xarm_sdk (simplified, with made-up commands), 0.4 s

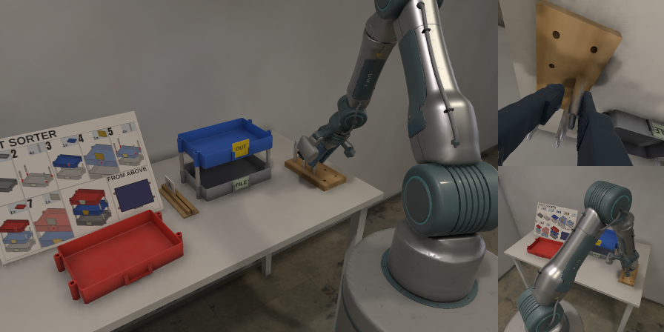R 610 -46 849, 47 17 -86, -34 94 0, 25. Camera -382 499 1465, 83 -27 -49, -31 -95 0
arm.set_servo_cartesian([610.2, -46.1, 849.2, 179.9, 30.2, -159.9])
arm.set_gripper_position(236)

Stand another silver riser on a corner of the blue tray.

arm.set_servo_cartesian([610.2, -46.9, 849.0, 179.9, 30.2, -159.9])
arm.set_gripper_position(0)
